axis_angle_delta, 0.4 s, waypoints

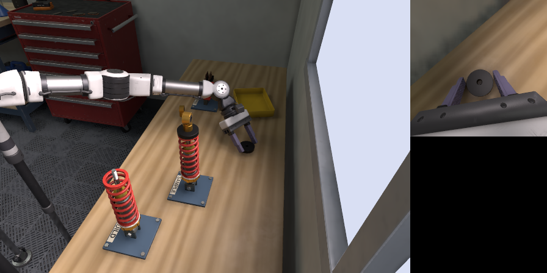R 1000 60 24, 40 -58 -71, -83 -56 -1, 63. Base. Camera 765 -669 678, 8 77 -63, 99 -11 0

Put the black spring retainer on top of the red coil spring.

position: 0.0 -0.1 0.6; rotation: 0.10 -0.03 -0.99 0.5; gripper: 4.6
base: 0.0 0.0 0.0
